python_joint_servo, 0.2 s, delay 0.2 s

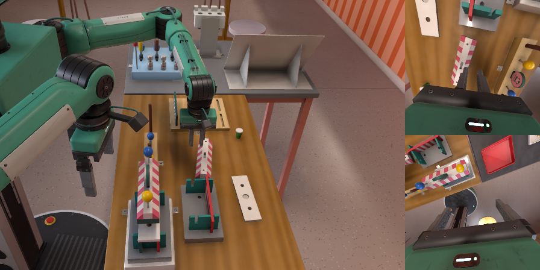R joints 132 63 -99 127 -58 101 -114, 392 -275 358, 0 0 -100, 0 -100 0, 110. L joints 93 34 -98 104 90 -84 -11, 566 118 118, 0 0 -100, -99 -17 0, 21. Torso joints 595. Base. Camera 604 -783 890, -2 77 -63, 99 8 7
right.servo_j([2.301, 1.092, -1.733, 2.209, -1.010, 1.759, -1.998])
right.gripper.move(0.110)
left.servo_j([1.618, 0.590, -1.702, 1.807, 1.576, -1.458, -0.189])
left.gripper.move(0.021)
torso.move(0.595)
base.move(0.000, 0.000, 0.000)

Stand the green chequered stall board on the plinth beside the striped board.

right.servo_j([2.304, 1.090, -1.732, 2.206, -1.007, 1.763, -1.998])
left.servo_j([1.628, 0.857, -1.710, 1.971, 1.563, -1.470, -0.291])
torso.move(0.593)
